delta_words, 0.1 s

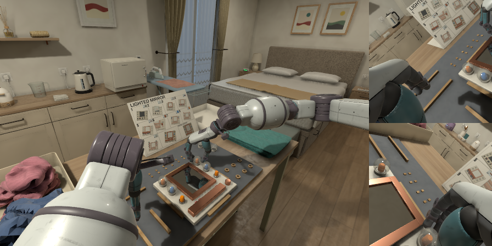R 70 529 713, -1 100 1, -96 -2 29, 32, tips 22 29 153, 34 82 155, 9 82 154. L -146 428 395, 0 100 0, 40 0 -92, 119, tips 21 12 152, 30 -128 154, 6 -128 154. Base. Camera 599, 1 44 90, 100 -2 0

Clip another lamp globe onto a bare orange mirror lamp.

R down 1 tipaway 0 open 1t500499500i500500500m500501500 L right 0 close 1t501500500i500500500 B500500500
